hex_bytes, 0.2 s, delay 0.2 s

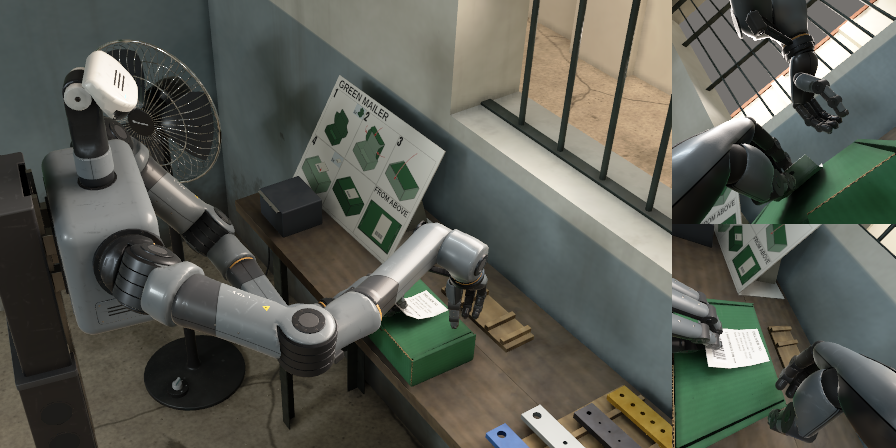R 226 1283 1385, -6 99 -16, 35 17 92, 25, tips 17 26 123, 25 67 125, 6 67 125, -14 68 121. L 111 1307 1442, 70 59 40, -52 81 -29, 0, tips 17 -41 123, 24 -54 124, 6 -53 124, -13 -50 120. Base. Camera 1414, -1 61 80, 100 1 0

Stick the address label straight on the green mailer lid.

800800800800800800BD7800800800800800800800800800800800800800800800800800800FFF800800800800800800800800800800800800800800800
